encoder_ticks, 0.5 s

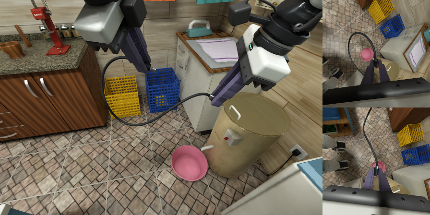R joints 106 57 -79 119 -79 89 -11, 428 -184 278, 25 21 -95, 94 -28 19, 17. L joints 109 23 -72 102 -91 93 144, 477 9 364, 44 -23 -87, 78 -38 50, 17. Torso joints 332. Base. Head -5 44. Camera 151 -7 525, 72 -6 -69, -9 -100 0
3251,2692,1148,3396,1154,3065,1927,17,3291,2311,1225,3205,1012,3102,3691,17,332,0,0,2048,1991,2549

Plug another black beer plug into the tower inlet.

3251,2692,1148,3396,1154,3065,1927,0,3291,2313,1225,3205,1013,3102,3689,0,332,120,10,2165,1993,2549
